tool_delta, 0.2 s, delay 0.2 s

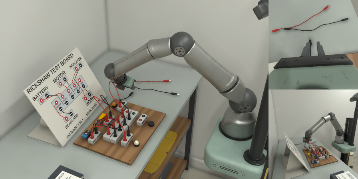R -37 971 1450, 34 76 56, 86 0 -52, 24. Camera 1048, -1 56 83, 100 2 0

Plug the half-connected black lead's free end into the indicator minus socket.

R500486526504521496500
